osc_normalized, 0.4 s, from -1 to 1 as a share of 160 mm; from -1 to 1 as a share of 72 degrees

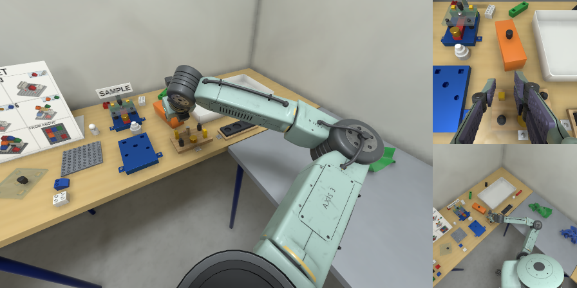R 689 306 122, 47 47 -74, 71 -71 0, 31. Base. Camera 235 22 485, 69 19 -70, 27 -96 0

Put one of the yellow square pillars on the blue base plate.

[-0.032, 0.015, -0.335, -0.002, 0.001, 0.008, 0.49, 0.000, 0.000, 0.000]
